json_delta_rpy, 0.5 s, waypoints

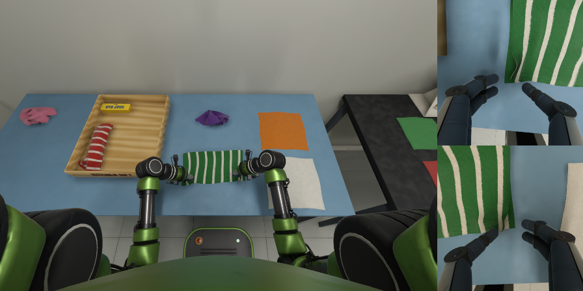R 406 -124 57, 14 -1 -99, 5 -100 1, 38, tips 0 -28 146, 12 27 147, -12 27 147. L 382 172 57, 14 -1 -99, 5 -100 1, 38, tips 0 28 145, 12 -27 147, -12 -27 147. Base. Head 0 60. Camera 98 0 880, 50 0 -87, 0 -100 0

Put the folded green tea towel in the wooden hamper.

{"right": {"position": {"x": 6.0, "y": -24.2, "z": 28.4}, "rotation": {"roll": 0.1, "pitch": 0.1, "yaw": -1.6}, "grip": 0.37, "thumb": {"thumb_x": 0.0, "thumb_y": -4.5, "thumb_z": 0.0}, "index": {"index_x": 0.0, "index_y": 4.5, "index_z": 0.0}, "middle": {"middle_x": 0.0, "middle_y": 4.5, "middle_z": 0.0}}, "left": {"position": {"x": 9.1, "y": 24.7, "z": 28.3}, "rotation": {"roll": 0.1, "pitch": 0.0, "yaw": -1.6}, "grip": 0.37, "thumb": {"thumb_x": 0.0, "thumb_y": 4.5, "thumb_z": 0.0}, "index": {"index_x": 0.0, "index_y": -4.4, "index_z": 0.0}, "middle": {"middle_x": 0.0, "middle_y": -4.5, "middle_z": 0.0}}, "base": {"forward": 0.1, "left": 0.1, "turn_left": 0.0}, "head": {"pan": -0.1, "tilt": 0.0}}
